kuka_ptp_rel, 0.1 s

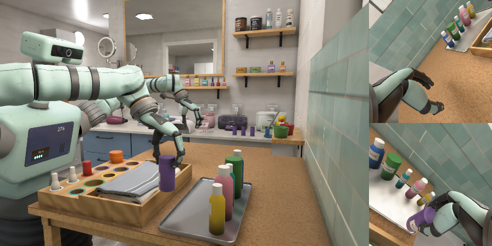R joints 121 58 -87 92 -130 92 -135, 635 -138 143, 1 0 -100, 98 -17 1, 31, tips 12 16 104, 18 60 105, 3 59 105. L joints 142 102 -114 110 115 -69 45, 534 348 154, 0 1 -100, -98 18 0, 42, tips 13 -12 105, 18 -66 106, 4 -67 105. Torso joints 145. Base. Camera 859 -653 307, -33 93 -14, 94 33 0

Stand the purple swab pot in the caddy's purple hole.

R: PTP_REL {A1 0.50, A2 0.69, A3 0.41, A4 2.76, A5 0.15, A6 0.28, A7 0.60}
R: GRIP(16.4)
